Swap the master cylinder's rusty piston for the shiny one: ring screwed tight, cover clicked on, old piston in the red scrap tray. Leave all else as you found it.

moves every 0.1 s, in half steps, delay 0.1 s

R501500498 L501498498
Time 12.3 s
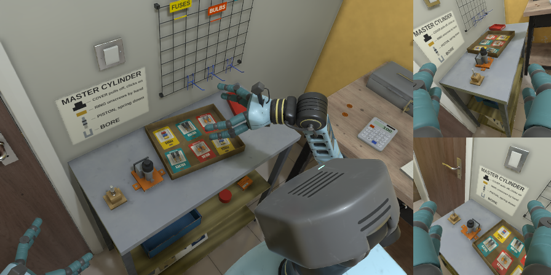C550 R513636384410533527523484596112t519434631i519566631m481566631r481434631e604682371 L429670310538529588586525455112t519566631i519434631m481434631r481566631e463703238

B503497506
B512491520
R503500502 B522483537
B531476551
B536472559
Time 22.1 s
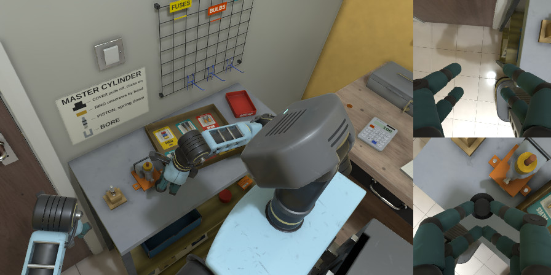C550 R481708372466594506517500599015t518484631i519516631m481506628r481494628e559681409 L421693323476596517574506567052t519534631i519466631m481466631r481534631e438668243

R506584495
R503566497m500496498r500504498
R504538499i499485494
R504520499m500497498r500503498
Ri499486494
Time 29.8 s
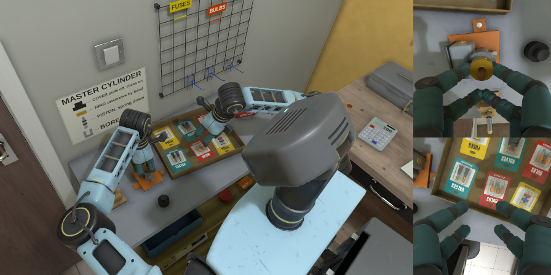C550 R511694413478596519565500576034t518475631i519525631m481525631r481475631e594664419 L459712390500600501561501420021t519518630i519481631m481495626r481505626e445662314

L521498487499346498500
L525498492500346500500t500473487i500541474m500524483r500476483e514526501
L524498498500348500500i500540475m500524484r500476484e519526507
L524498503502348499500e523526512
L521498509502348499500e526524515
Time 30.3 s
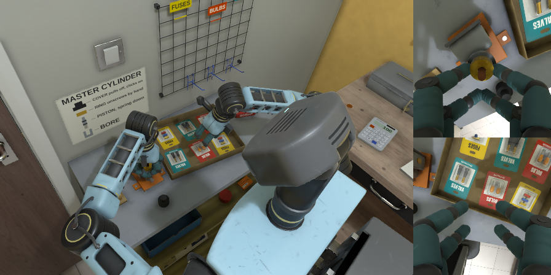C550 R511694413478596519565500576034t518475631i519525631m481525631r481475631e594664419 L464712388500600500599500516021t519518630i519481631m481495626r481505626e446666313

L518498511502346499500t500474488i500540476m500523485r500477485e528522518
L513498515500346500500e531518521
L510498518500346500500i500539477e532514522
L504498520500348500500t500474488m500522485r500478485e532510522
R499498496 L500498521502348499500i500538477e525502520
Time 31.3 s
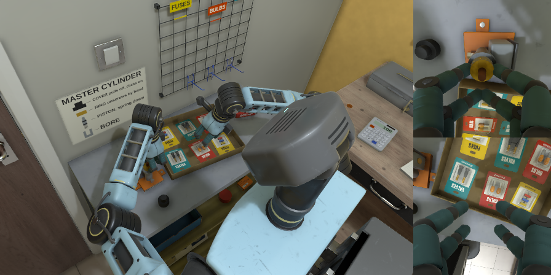C550 R511694413478596519565500576034t518475631i519525631m481525631r481475631e594664419 L466712396501600500431500572021t518519630i519481631m481495627r481505627e457671321

L476498502500348500500i500537478m500521486r500479486e504496505
L476498497500348500500e497496500
L475498492500348500500e497500497
L478498487500348500500e491500492
L482498482500348500500e491508489
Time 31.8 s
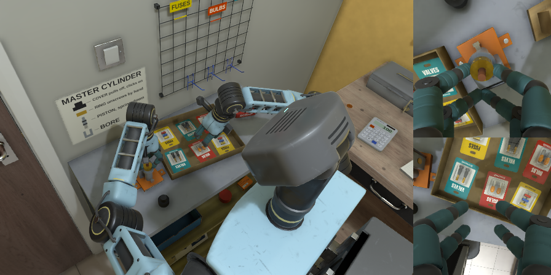C550 R511694413478596519565500576034t518475631i519525631m481525631r481475631e594664419 L462712397501600500404501473021t518518630i519481631m481495627r481505627e457670321

L484498482500374500500
L491498487500420500500
L498498491500462500500
hold
hold
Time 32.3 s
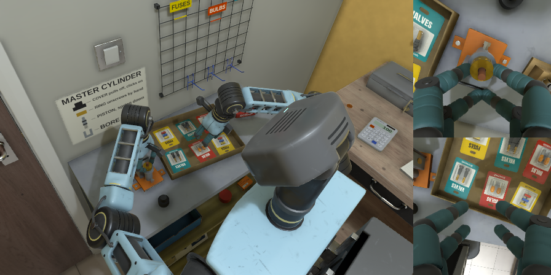C550 R511694413478596519565500576034t518475631i519525631m481525631r481475631e594664419 L459712395500600501450501413021t518518630i519481631m481495627r481505627e456672319

hold
L500498497500506500500t500481493i500530486m500516491r500484491
L502498499500512500500t500494498i500511496m500506497r500494497
L502498499500522500500t500501500i500499500m500499500r500501500
L504498502500536500500t500503500i500497500m500497500r500503500
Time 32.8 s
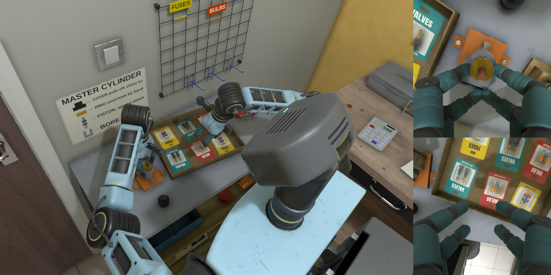C550 R511694413478596519565500576034t518475631i519525631m481525631r481475631e594664419 L459712395500600500449501414022t518519631i519480631m481494627r481505627e456672319

L508498506500570500500t500505500i500495500m500495500r500505500
L513498510500608500500t500507500i500495499m500487502r500513502
L518498508501636502500t500505500i500497499m500486503r500514503
L521498506501648502500t500501500m500488503r500513503
L524498500501650502500m500492502r500508502
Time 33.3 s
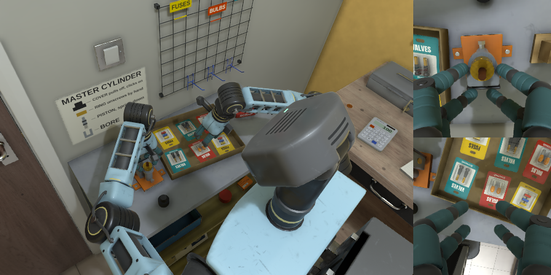C550 R511694413478596519565500576034t518475631i519525631m481525631r481475631e594664419 L461712397500600500412500452036t518526631i519474631m481484629r481516629e455669321

L526498496500652500500i500501500
L523498490500652500500m500497501r500503501
L522500486500652500500e490494495
L518500482500652500500
L515500477500652500500
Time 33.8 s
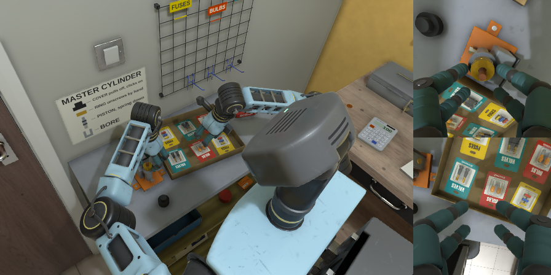C550 R511694413478596519565500576034t518475631i519525631m481525631r481475631e594664419 L466712396500600501417500555034t518525631i519475631m481476631r481524631e453665321

L509498474500654500500
L505498472500654500500
L501498473500652500500
L496498474500652500500
L491500474500652500500
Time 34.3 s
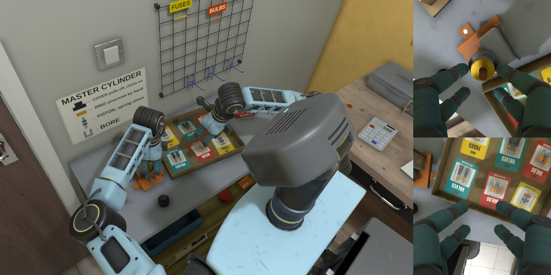C550 R511694413478596519565500576034t518475631i519525631m481525631r481475631e594664419 L467712392500600501510499599034t518525631i519475631m481475631r481525631e449663317

L485500476500652500500e480490483
L482498482500652500500e484492485
L479498484500654500500
L477498491500654500500
L475500495501654502500
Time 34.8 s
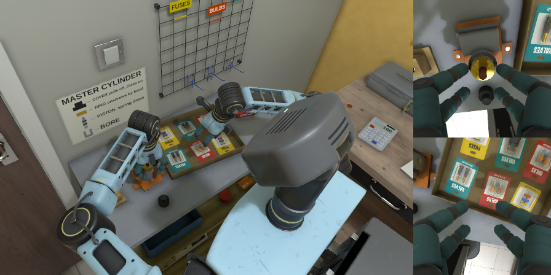C550 R511694413478596519565500576034t518475631i519525631m481525631r481475631e594664419 L465712388500600500593500537034t518525631i519475631m481475631r481525631e444661314

L476498502501652502500
L477500507500652500500
L481498511500652500500
L483498514500652500500
L489498518501654502500
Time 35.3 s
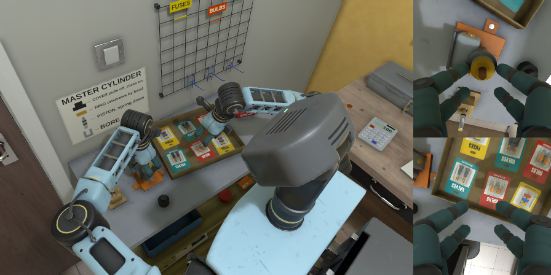C550 R511694413478596519565500576034t518475631i519525631m481525631r481475631e594664419 L460712389500600500576500435034t518525631i519475631m481475631r481525631e443657314

L493498519501646502500
L496498514501604502500
L498498507500558500500
hold
hold
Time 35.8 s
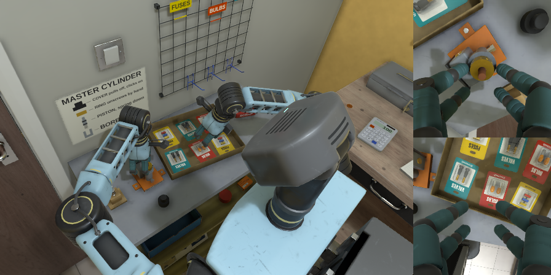C550 R511694413478596519565500576034t518475631i519525631m481525631r481475631e594664419 L458712393500600500500500400034t518525631i519475631m481475631r481525631e445654317

hold
hold
L502498496500494500500t500490500i500509500m500505500r500495500
L500498494500488500500
L501500492500478500500t500496500i500504500m500505500r500495500
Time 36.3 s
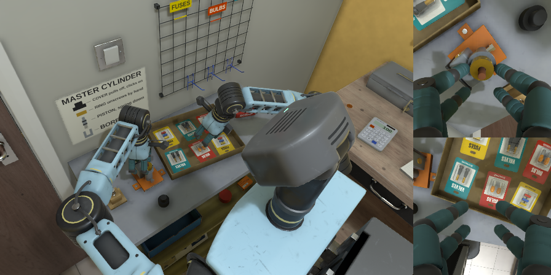C550 R511694413478596519565500576034t518475631i519525631m481525631r481475631e594664419 L458712393500600500498500400026t518521631i519478631m481477631r481523631e445654317

L501500492500464500500t500502500i500499500m500505500r500495500
L501500486500428500500m500505500r500495500
L504500480500392500500t500495499i500507498m500505499r500495499e493518485
L509498477500366500500t500488496i500517494m500512495r500488495
L515498477500354500500t500483494i500524491m500518491r500482491
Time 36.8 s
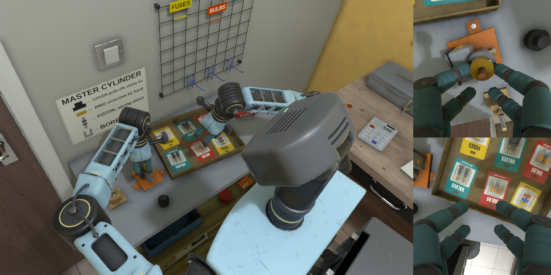C550 R511694413478596519565500576034t518475631i519525631m481525631r481475631e594664419 L459712391500600500542500409025t518520631i519479631m481484631r481516631e444655315

L518498482500348500500t500484494i500524490m500517492r500483492
L521498485500346500500t500484494i500525490
L523498490500346500500i500524490m500508496r500492496
L525498495500346500500
L524498500502348499500
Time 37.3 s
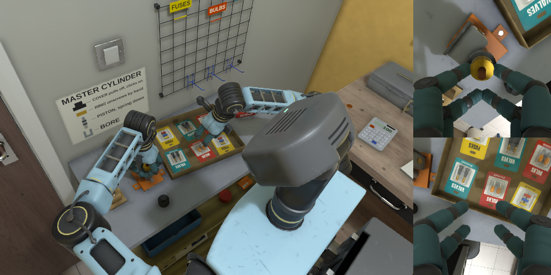C550 R511694413478596519565500576034t518475631i519525631m481525631r481475631e594664419 L463712388500600500600500494022t518519631i519480631m481494626r481506626e443659313

L522498505502348499500
L519498510502346499500e521522516
L517498514500346500500
L513498518500346500500
L507498520500346500500
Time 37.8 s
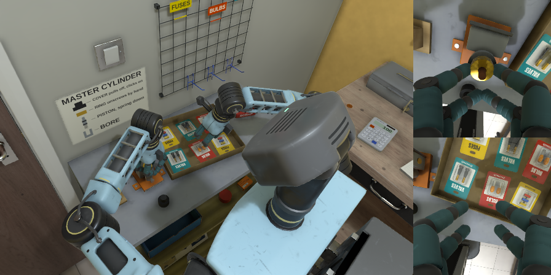C550 R511694413478596519565500576034t518475631i519525631m481525631r481475631e594664419 L467712390500600500552500585022t518519631i519481631m481494626r481506626e446662315

L501498520500346500500
L497498521500346500500
L492498518502348499500
L487498516502348499500
L482498513500348500500e522512513
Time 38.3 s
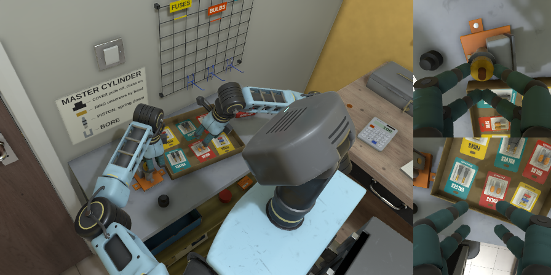C550 R511694413478596519565500576034t518475631i519525631m481525631r481475631e594664419 L467712395500600500449500586022t518519631i519481631m481494626r481506626e451664320

L479498510500346500500e522514513
L477498504500346500500
L476498500500346500500
L476498494500348500500
L475498490500348500500
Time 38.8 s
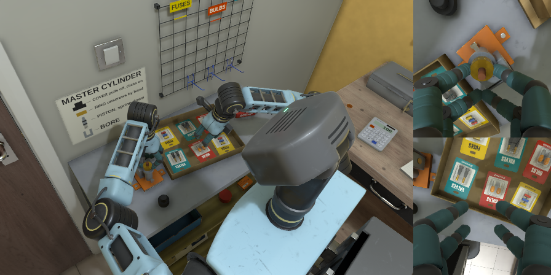C550 R511694413478596519565500576034t518475631i519525631m481525631r481475631e594664419 L463712397500600500400501494022t518519631i519480631m481494626r481506626e455667321

L479498484500348500500
L483498480500354500500
L489498483500394500500
hold
L499498493500478500500
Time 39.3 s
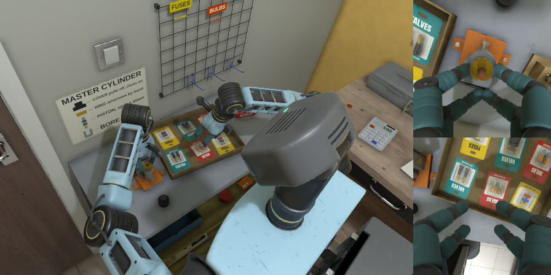C550 R511694413478596519565500576034t518475631i519525631m481525631r481475631e594664419 L459712395500600501447501415022t518519631i519480631m481494626r481506626e455671319

hold
hold
hold
L500498497500506500500t500492498i500513496m500504498r500496498
L502498499500512500500t500501500i500501500m500501500r500501500
L503498500500522500500t500502500i500498500m500498500r500502500
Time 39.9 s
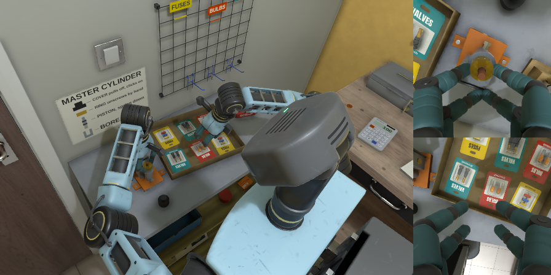C550 R511694413478596519565500576034t518475631i519525631m481525631r481475631e594664419 L459712395500600501451501413023t518519631i519480631m481494626r481506626e455671319

L504498502500536500500t500504500i500496500m500496501r500504501
L508498506500572500500t500505500i500495500m500489502r500510502e505490509
L513498510501608502500t500505500i500495499m500487503r500512503e505486512
L519498510501634502500t500502500i500499499m500487503r500512503
L521498506501646502500m500491503r500509503
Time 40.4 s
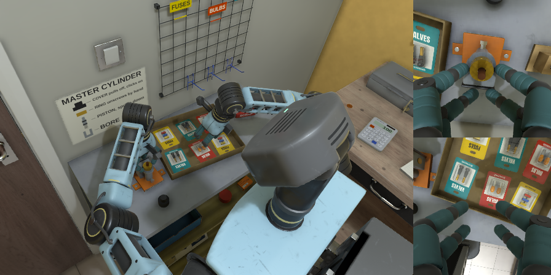C550 R511694413478596519565500576034t518475631i519525631m481525631r481475631e594664419 L460711396500600500423500436034t518525631i519475631m481486628r481515628e455669320

L523498502500650500500i500501500m500494502r500506502
L525500495500652500500m500496501r500504501
L523498490500654500500
L521500485500654500500
L518498482500654500500
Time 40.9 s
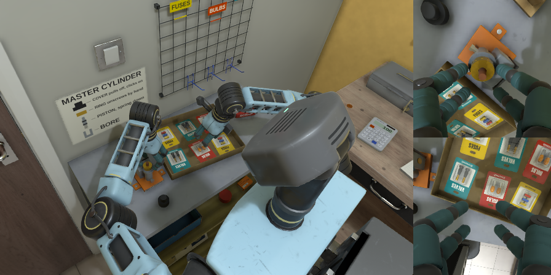C550 R511694413478596519565500576034t518475631i519525631m481525631r481475631e594664419 L465711397500600500407500536034t518525631i519475631m481476631r481524631e454666321

L516498479500652500500e484494487
L510498475500652500500e483496486
L506498474500652500500
L499500472500652500500
L495500473500652500500
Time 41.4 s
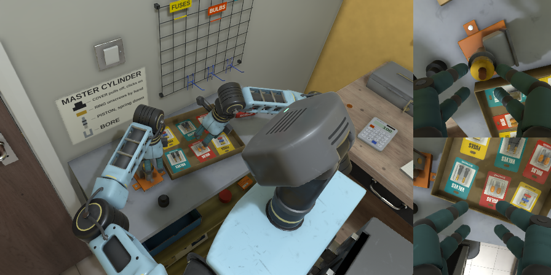C550 R511694413478596519565500576034t518475631i519525631m481525631r481475631e594664419 L468711393500600500488500599034t518525631i519475631m481475631r481525631e450664318

L491500474500652500500
L486498478500652500500
L482498482500654500500
L479498484500654500500
L477498491500652500500
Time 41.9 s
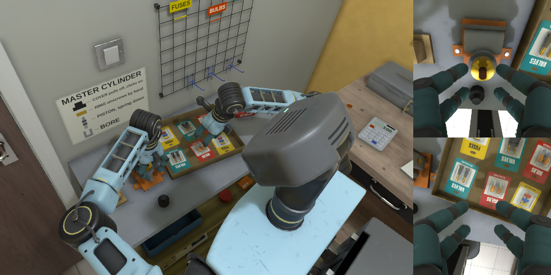C550 R511694413478596519565500576034t518475631i519525631m481525631r481475631e594664419 L466712389500600500582500557034t518525631i519475631m481475631r481525631e445661314

L475500495500652500500
L474498501500652500500e497490500
L477498507501654502500
L481498511501654502500
L483500514500652500500
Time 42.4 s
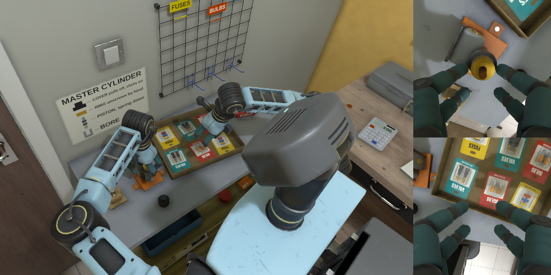C550 R511694413478596519565500576034t518475631i519525631m481525631r481475631e594664419 L461711388500600500588500453034t518525631i519475631m481475631r481525631e443657313

L489498518500652500500
L493498519500644500500
L498498513501606502500
L500498506
hold
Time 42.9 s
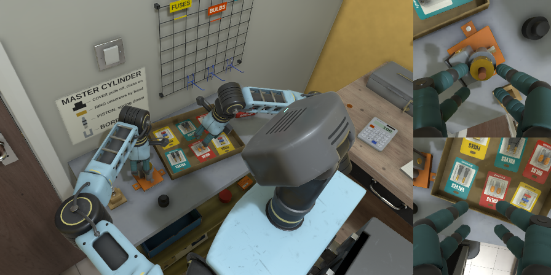C550 R511694413478596519565500576034t518475631i519525631m481525631r481475631e594664419 L458711392500600500507500400034t518525631i519475631m481475631r481525631e445654316

L499498498500506500500
hold
hold
L500500497
L502500496500498500500t501495500i500510500m500505500r500495500
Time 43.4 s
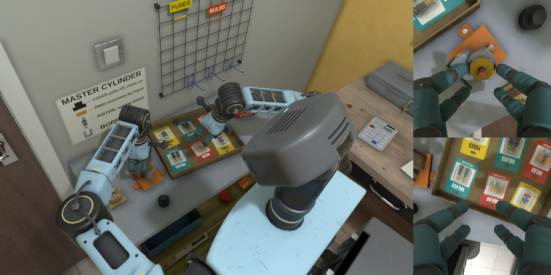C550 R511694413478596519565500576034t518475631i519525631m481525631r481475631e594664419 L458711393500600500497500400034t518525631i519475631m481475631r481525631e445654317

L502500496502496499500
L500498494502492499500t500495500i500504500
L500498494500488500500t500495500i500499500m500505500r500495500
L499500493500482500500t500501500m500504500r500496500
L499500493500476500500t500499500i500503499m500501500r500499500
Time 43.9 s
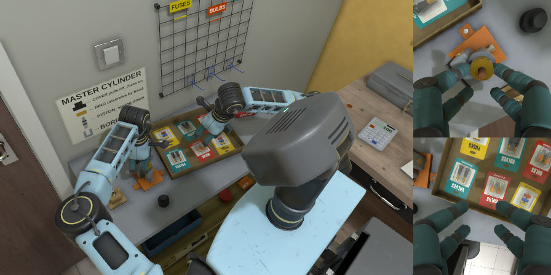C550 R511694413478596519565500576034t518475631i519525631m481525631r481475631e594664419 L458711392500600500502500400026t519520631i519478632m481481631r481519631e445654316

L501500489500450500500t500494498i500513496m500508497r500492497
L504498483500410500500t500487496i500521493m500515494r500485494
L507498478500376500500t500484494i500525490m500520491r500480491
L512498477500358500500t500485494m500514493r500486493
L516498479500350500500t500484494i500525490m500510496r500490496e497520490
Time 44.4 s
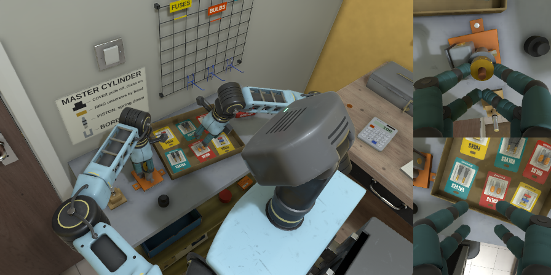C550 R511694413478596519565500576034t518475631i519525631m481525631r481475631e594664419 L459712390500600500553500415022t518519631i519480631m481494626r481506626e444655315

L520498483502348499500m500509496r500491496e500524494
L524498488502348499500
L523498493500348497500
L524498498499348498500
L524498503499346498500
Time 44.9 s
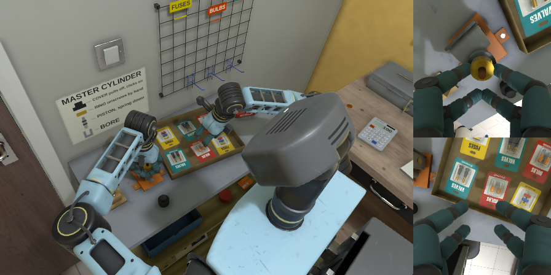C550 R511694413478596519565500576034t518475631i519525631m481525631r481475631e594664419 L463711388500600501600500506022t518519631i519481631m481494627r481506627e443659313

L521498509500346500500
L519498513500346500500
L514498517500348500500
L510498518502348499500e525518520
L504498520502348499500e527518519
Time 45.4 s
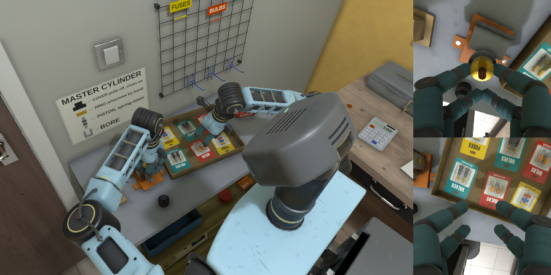C550 R511694413478596519565500576034t518475631i519525631m481525631r481475631e594664419 L467711391500600500541500591022t518519631i519481631m481494627r481506627e447662316

L498498520500348500500
L494498521500348500500
L490498519500348500500
L485498516501346502500
L481498511500346500500
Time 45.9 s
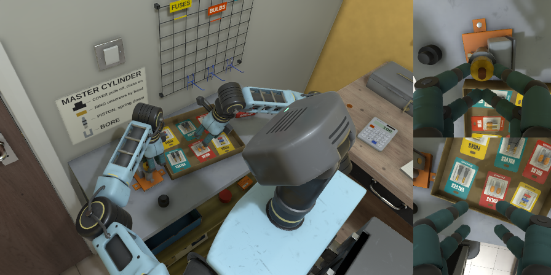C550 R511694413478596519565500576034t518475631i519525631m481525631r481475631e594664419 L467711396501600500439500579022t518519631i519480631m481494627r481506627e452664320

L478498508500348500500
L476498502500348500500e514514504
L476498497500348500500e511518501
L475498492500348500500
L478496487500348500500
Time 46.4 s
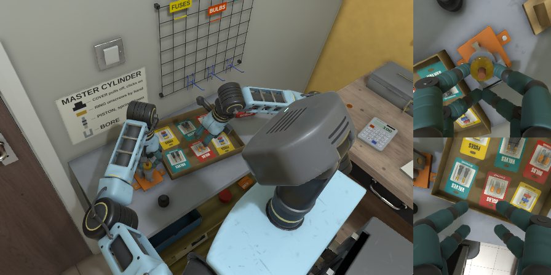C550 R511694413478596519565500576034t518475631i519525631m481525631r481475631e594664419 L462711397501600500401501483022t518519631i519480631m481494627r481506627e455667321

L482494482500348500500
L486492480500374500500
L491494487500420500500
L498494491500462500500
hold
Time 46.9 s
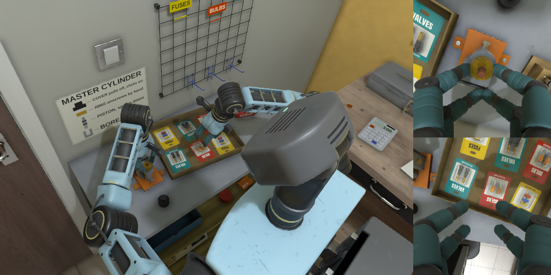C550 R510694413478596519565500576034t518475631i519525631m481525631r481475631e594664419 L459711395500600501449501414022t518519631i519480631m481494627r481506627e455671319

hold
L500494497
Lt500488496i500520492m500507497r500493497
L500494497500506500500t500496499i500507498m500502499r500498499
L502494499500512500500t500501500i500499500m500499500r500501500
L502494499500522500500t500503500i500497500m500497500r500503500
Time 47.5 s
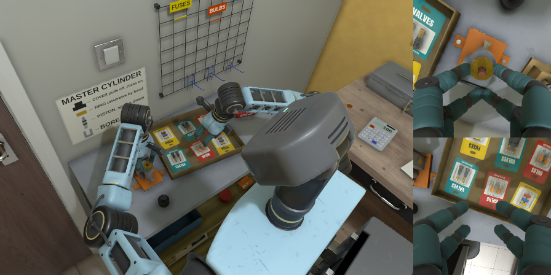C550 R511694413478596519565500576034t518475631i519525631m481525631r481475631e594664419 L459711395500600501450501413024t518520631i519479632m481494627r481506627e455671319

L504496502500536500500t500505499i500495499m500495500r500505500
L508498506500570500500t500506499i500495499m500488502r500512502
L513500510500608500500t500503500i500497499m500486503r500514503
L518500508500634500500i500499500m500488503r500512503
L521500506501646502500i500501500m500492502r500508502e501484510
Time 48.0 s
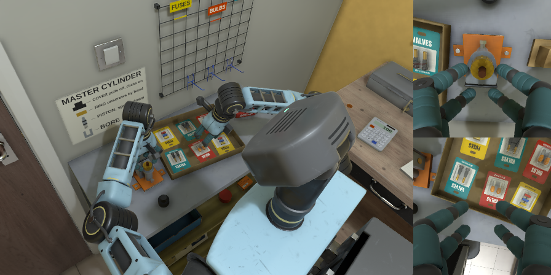C550 R511694413478596519565500576034t518475631i519525631m481525631r481475631e594664419 L460710397500600501417501444035t518526631i519474631m481482629r481518629e455668320

L524500500501650502500e500488506
L525500495501652502500m500497501r500503501e497492503
L523500490500654500500
L521500485500654500500
L518498482500654500500
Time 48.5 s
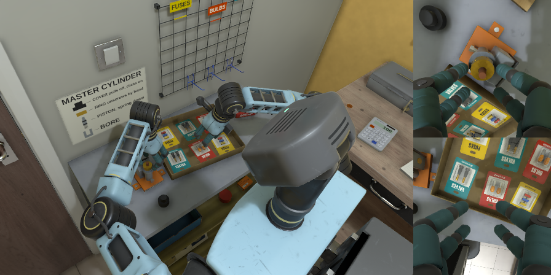C550 R511694413478596519565500576034t518475631i519525631m481525631r481475631e594664419 L465711397500600501411500546034t518525631i519475631m481475631r481524631e454666321

L516498479500652500500
L510500475500652500500
L506500474500652500500
L499500472500652500500
L495500473500652500500
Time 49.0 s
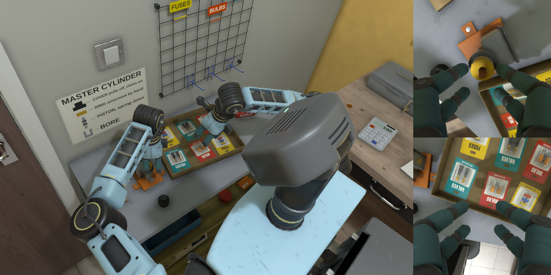C550 R511694413478596519565500576034t518475631i519525631m481525631r481475631e594664419 L468711393500600500499500600034t518525631i519475631m481475631r481525631e450663318

L488498474500652500500e477490480
L485500476500652500500e480490483
L483500480500654500500e482490482
L480500486500654500500e485486489
L477498491500654500500e488484492
